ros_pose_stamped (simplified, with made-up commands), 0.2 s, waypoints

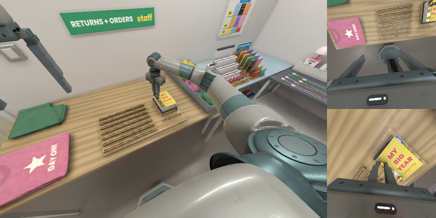R 704 -278 919, 0 1 -100, -87 -50 0, 20. L 461 154 1279, 0 0 -100, 0 -100 0, 128. Base. Camera 126 -37 1463, 59 -31 -75, -46 -89 0
right_pose: {position: {x: 0.7036, y: -0.2782, z: 0.9188}, orientation: {x: -0.866, y: 0.501, z: 0.002, w: 0.002}}
right_gripper: {position: 0.0200}
left_pose: {position: {x: 0.4615, y: 0.1543, z: 1.2794}, orientation: {x: -1.000, y: 0.000, z: 0.001, w: 0.001}}
left_gripper: {position: 0.1280}
base: {forward: 0.0000, left: 0.0000, turn_left: 0.000}

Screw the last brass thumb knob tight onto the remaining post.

right_pose: {position: {x: 0.7031, y: -0.2774, z: 0.9188}, orientation: {x: -0.662, y: 0.749, z: 0.001, w: -0.002}}
right_gripper: {position: 0.0151}
left_pose: {position: {x: 0.4614, y: 0.1546, z: 1.2793}, orientation: {x: -1.000, y: 0.000, z: 0.001, w: 0.001}}
base: {forward: 0.0001, left: 0.0000, turn_left: 0.000}
